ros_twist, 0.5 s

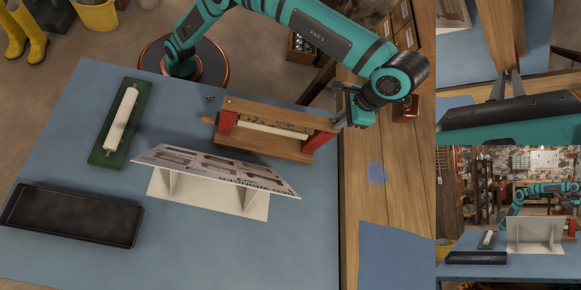R 549 682 215, 0 0 -100, -99 -12 0, 16. Camera 966 345 805, -38 0 -93, -25 96 10

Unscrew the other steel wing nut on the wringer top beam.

twist: {linear: {x: 0.000, y: 0.000, z: 0.000}, angular: {x: 0.00, y: 0.00, z: 1.26}}
gripper: {position: 0.000}
